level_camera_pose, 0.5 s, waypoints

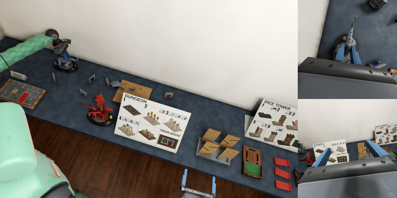R 346 966 308, 25 7 97, 97 -4 -24, 110. L -425 1293 1237, 40 91 -8, -20 0 -98, 19. Base. Camera 2187, 11 81 58, 99 -13 0
R587741327525507597597496476110 L394823559540591492480500402019 B500500500

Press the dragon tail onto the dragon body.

R587742327525507597597496476110 L394825559540591492480500402000
